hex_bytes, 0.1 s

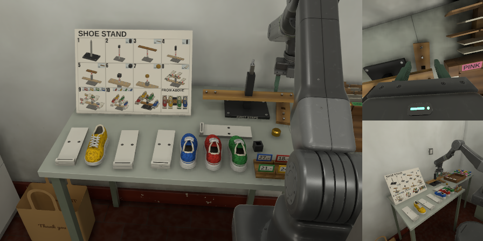R 388 622 1025, 0 100 0, 97 0 -22, 61. Base. Camera 687, 0 60 80, 100 0 0

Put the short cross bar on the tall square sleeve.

8007FD813800800800728800800800
